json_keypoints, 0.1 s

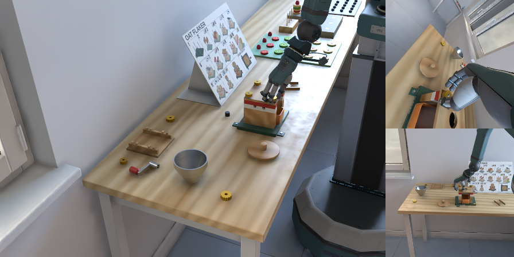R 454 -274 132, -7 -21 -97, 95 -32 0, 28, tips 15 25 124, 21 69 125, 4 68 125. Base. Camera 1675 144 849, -72 -43 -54, -49 87 -5
{"arm": {"points": [462.7, -248.8, 248.7, 431.3, -266.8, 131.8, 477.2, -282.1, 131.8], "thumb": [15.5, 25.2, 124.4], "index": [21.1, 68.8, 125.3], "middle": [4.0, 68.5, 125.3]}, "base": [0.0, 0.0, 0.000]}

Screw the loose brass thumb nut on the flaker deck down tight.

{"arm": {"points": [461.0, -244.0, 245.4, 427.2, -273.6, 131.4, 474.6, -284.4, 130.6], "thumb": [15.8, 25.1, 124.3], "index": [21.3, 68.5, 125.4], "middle": [3.9, 68.7, 125.3]}}
